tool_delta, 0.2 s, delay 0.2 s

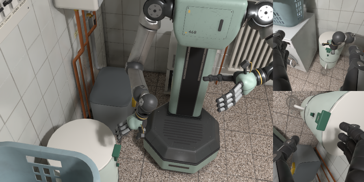R -35 1081 761, -38 92 -10, -89 -39 -24, 82, tips 0 -51 145, 23 50 147, 0 49 147, -23 49 147. L 281 708 698, -95 28 -15, -13 10 99, 126, tips 0 76 145, 23 -74 147, 0 -74 147, -23 -74 147. Camera 1811, 0 71 70, 100 0 0

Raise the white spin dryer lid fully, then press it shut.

R501490468500500500501t500499500i500500500m500500500r500500500 L500500500
